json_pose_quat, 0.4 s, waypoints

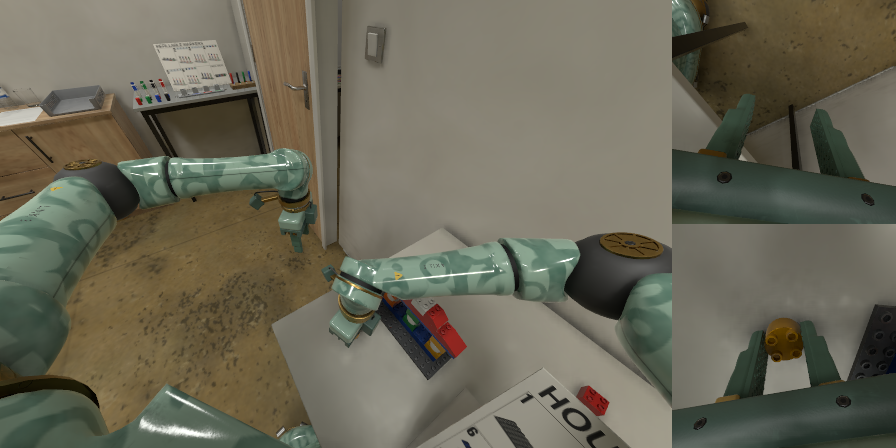R 360 49 776, 1 0 -100, 95 -33 1, 30. L 508 236 854, 1 0 -100, 99 16 1, 52. Base. Camera 174 26 1301, 66 23 -71, 32 -95 0
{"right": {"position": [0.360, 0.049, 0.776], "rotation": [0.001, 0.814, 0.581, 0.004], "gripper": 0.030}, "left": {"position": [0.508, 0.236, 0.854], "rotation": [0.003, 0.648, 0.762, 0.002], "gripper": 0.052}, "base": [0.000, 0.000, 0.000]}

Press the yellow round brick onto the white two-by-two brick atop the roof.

{"right": {"position": [0.372, 0.026, 0.906], "rotation": [-0.002, 0.859, 0.512, 0.003], "gripper": 0.000}, "left": {"position": [0.508, 0.236, 0.855]}}
